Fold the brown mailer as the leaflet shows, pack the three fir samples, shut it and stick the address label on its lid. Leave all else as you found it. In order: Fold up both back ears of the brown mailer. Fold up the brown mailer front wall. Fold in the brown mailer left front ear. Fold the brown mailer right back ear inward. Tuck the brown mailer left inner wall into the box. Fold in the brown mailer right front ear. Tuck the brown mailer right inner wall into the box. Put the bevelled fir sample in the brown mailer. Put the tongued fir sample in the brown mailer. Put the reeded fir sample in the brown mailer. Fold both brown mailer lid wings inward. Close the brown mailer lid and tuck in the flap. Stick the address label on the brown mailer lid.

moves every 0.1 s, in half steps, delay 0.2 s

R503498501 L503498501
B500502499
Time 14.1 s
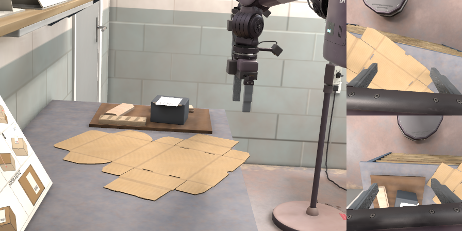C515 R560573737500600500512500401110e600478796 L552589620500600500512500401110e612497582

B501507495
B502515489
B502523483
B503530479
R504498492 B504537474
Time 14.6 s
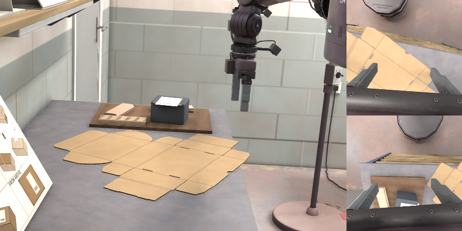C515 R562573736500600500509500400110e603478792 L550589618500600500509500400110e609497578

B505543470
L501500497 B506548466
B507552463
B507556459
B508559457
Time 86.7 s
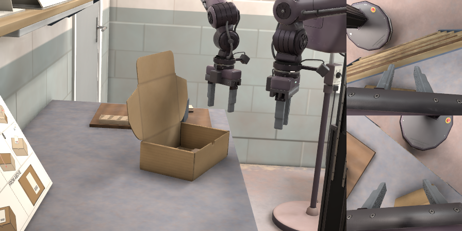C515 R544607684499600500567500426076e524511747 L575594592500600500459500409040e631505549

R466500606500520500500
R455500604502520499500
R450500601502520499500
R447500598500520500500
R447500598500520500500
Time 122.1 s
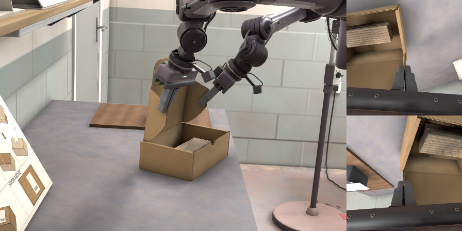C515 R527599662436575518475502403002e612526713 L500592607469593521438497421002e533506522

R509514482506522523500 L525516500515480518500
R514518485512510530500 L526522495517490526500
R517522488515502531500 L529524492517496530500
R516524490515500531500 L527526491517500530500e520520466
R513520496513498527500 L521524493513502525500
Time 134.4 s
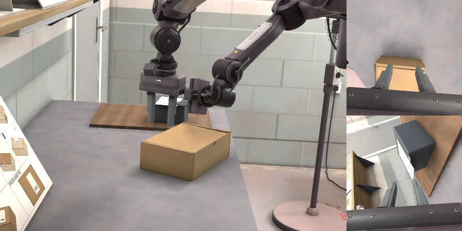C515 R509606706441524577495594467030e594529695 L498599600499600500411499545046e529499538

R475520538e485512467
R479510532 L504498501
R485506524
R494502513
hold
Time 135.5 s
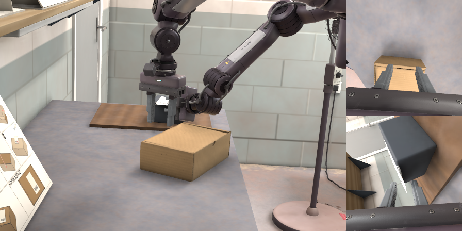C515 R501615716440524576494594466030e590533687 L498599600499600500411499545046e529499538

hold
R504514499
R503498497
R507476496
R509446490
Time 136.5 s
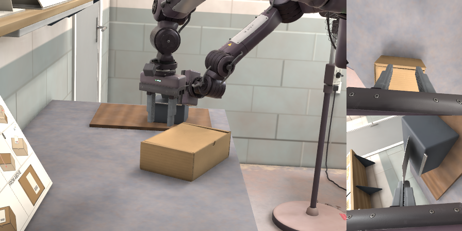C515 R502599714440524576495594466000e593523696 L499599600499600500411499545046e529499538

hold
hold
R511500471500488500500
R519500439500474500500
R526500421501466502500
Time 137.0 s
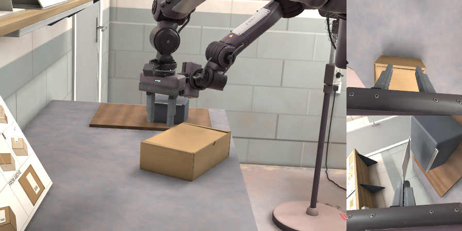C515 R503594713439524576495594466000e594519698 L498599600500600500411499545046e529499538

R528502419500464500500
R521502438500472500500
R513500462500482500500
R509500472500486500500
R510500473500488500500
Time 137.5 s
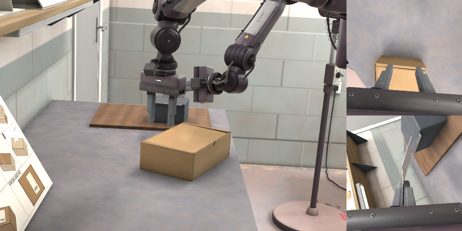C515 R508595695421524557504594466000e592509696 L499599600499600500411499545046e529499538

R511502469499488498500e495490491
R511502469499488498500e513506521
R511504469498486501500e525522538
R513500475498488501500e536540543
R512496479501488502500e530546534
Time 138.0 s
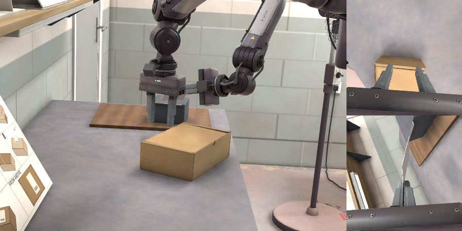C515 R510595687415525547509594467000e591506696 L498599600499600500411499545046e529499538

R510496480501488502500e522542522
R511498475503486501500e515534512
R510496473501486502500e509524508
R513500464501484502500e508526504
R520502440501474502500e509532503
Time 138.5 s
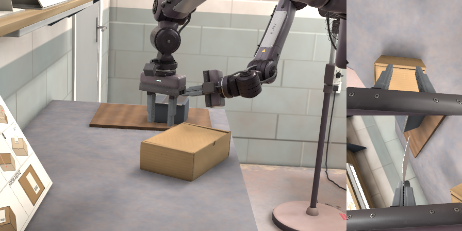C515 R513595679410525536513594468000e599516704 L499599600499600500411499545046e529499538

R526502420501464502500e512532504
R528500413501460502500e513526506
R528500413501460502500e510522505
R528502413500462500500e516522509
R528502413500460500500e521524512
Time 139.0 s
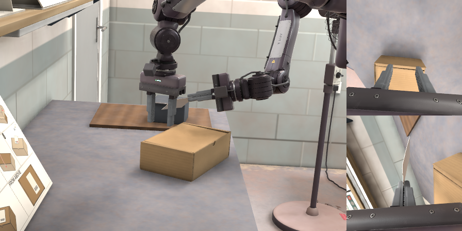C515 R518596662404525512521594472000e601522705 L498599600499600500411499545046e529499538

R529502412498460501500e523524513
R528504419498464501500e520522510
R523508435500470500500e515520506
R516512454500478500500e511520502 L507500508
R509520476500488500500e510524499 L516506528
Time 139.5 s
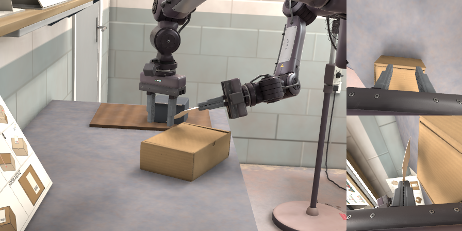C515 R525597639406524477529594481000e606528708 L498599600499600500411499545046e529499538

R506524492e511528496 L525514551
R506526500e511528496 L534520569
R509526501e511530494 L538522580500502500500
R510524499e511528494 L541522583
R509522497e511526494 L541522583
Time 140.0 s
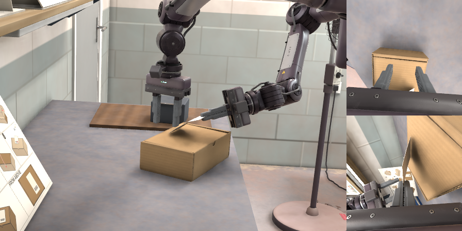C515 R527602632409525468531594484000e609535708 L503602610500600500411499545046e527501546

R511524494e510528492 L540522581500502500500
R511524494e512528492 L538520576
R509524495e512526492 L532518565
R509522497e510522492 L522512547
L511504521
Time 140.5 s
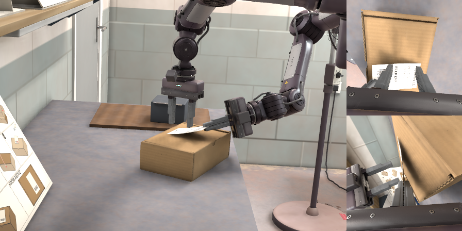C515 R529609632408524468531594484000e612542706 L513608632500600500411500546046e528507567

R501502497
hold
hold
hold
hold
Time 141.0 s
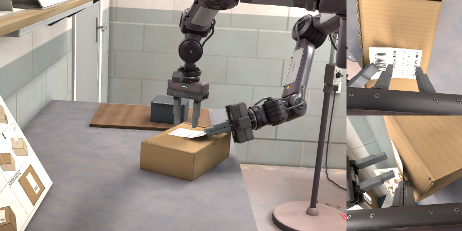C515 R530613631408524468531594484000e614545705 L516610639500600500411500546046e530508573

L501500496
R499498498
hold
L501498497
R501500497
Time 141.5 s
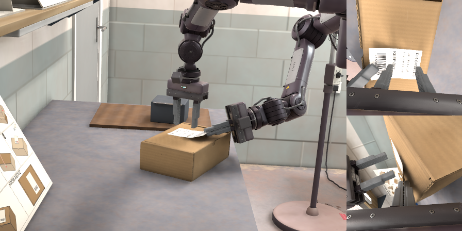C515 R530612631409524468531594484000e614545705 L516610639500600500411500546046e530508573

hold
L501512497
L501530497
L502534499
R501498497500500500513 L502526499
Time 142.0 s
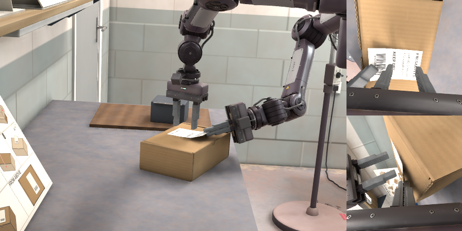C515 R530613631408524468531594484000e614545705 L515612638500600500411500546046e530509573

L502514499
hold
R501492497
hold
L503510497
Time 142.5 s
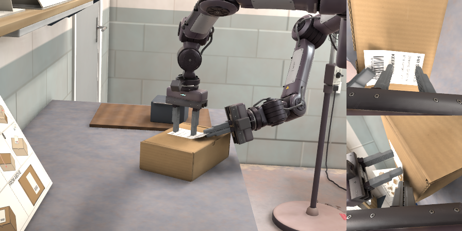C515 R529613631409525468531594484006e614545705 L515616639500600500411500546046e530512574

hold
R510494499
R517486501e517498513
R528480509e537502523
R543478515500500500527e557504531 L503508497
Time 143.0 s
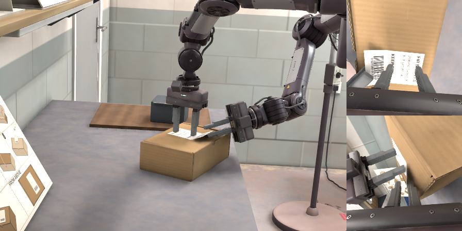C515 R530611631408524468531594484013e614545705 L515616639499600501411499546046e530512574

R551478519e568506532 L512494492
R551478521e567500528 L523478486
R554474535e577488533 L534480482
R558468552e580470538 L541498478
R559468562 L533516480
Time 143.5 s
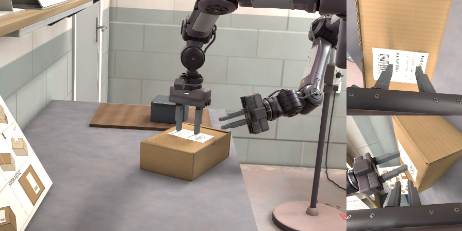C515 R542606637409525468531594484014e629546713 L518614637499600500411499546046e530511572

R555468568e587452532 L514522491
R553470569e591450524 L501518497
R555470568
R545474559
R534478545
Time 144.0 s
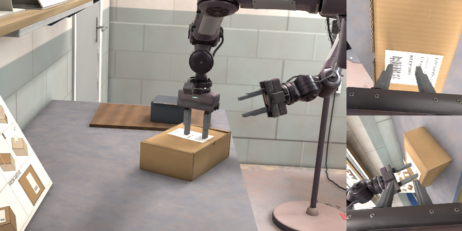C515 R558597655408524468531594484040e653534723 L523616634499600500411499546046e529512569

R522488526e544478498
Re522496497
hold
hold
R497498499
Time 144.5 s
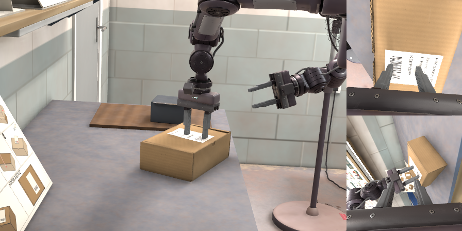C515 R565593664408524468531594484040e668525724 L523616634499600500411499546046e529512569

hold
hold
R497498499
hold
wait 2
L502482499e501482504
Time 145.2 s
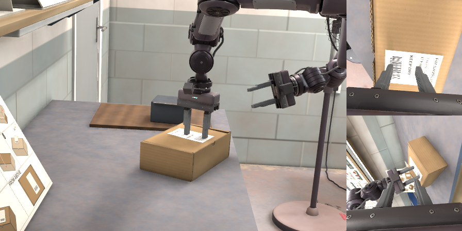C515 R564593664408524468530594484040e668525724 L523616634499600500411499546046e529512569

L499454496499502498514
L490426484
L485418463500500500500
L473434439
L461456422
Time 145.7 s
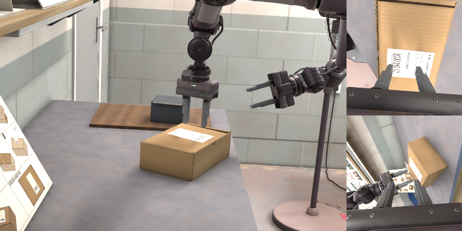C515 R564593664408524468531594484040e668525724 L522605633499600500412500547046e528506567

L452466415
L452470415e504476429
L455470416
L457468417
L463472428
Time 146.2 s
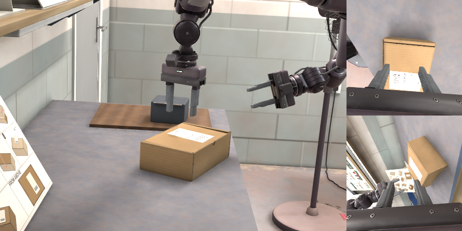C515 R564593664408524468531594484040e668525724 L510594611500600500412500547060e528498547

L471480444
L485490467
L496496489
hold
hold
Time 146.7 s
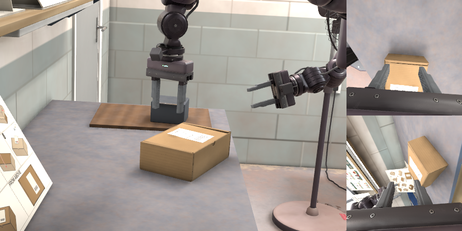C515 R564593664408524468531594484040e668525724 L503589597500600500412500547060e530495533

L502498499
hold
hold
hold
hold
hold
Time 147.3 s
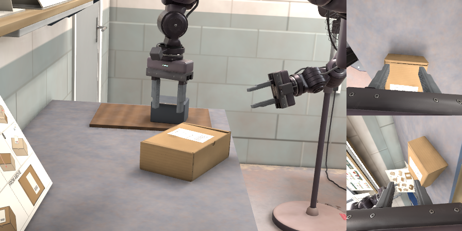C515 R564593664408524468531594484040e668525724 L503589597500600500412500547060e530495533

hold
hold
hold
hold
hold
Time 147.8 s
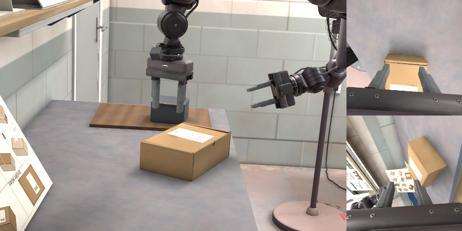C515 R564593664408524468531594484040e668525724 L503589597500600500412500547060e530495533

hold
hold
hold
hold
hold
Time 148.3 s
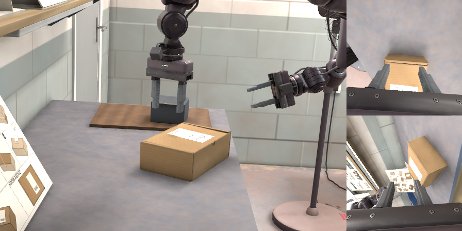C515 R564593664408524468531594484040e668525724 L503589597500600500412500547060e530495533

done
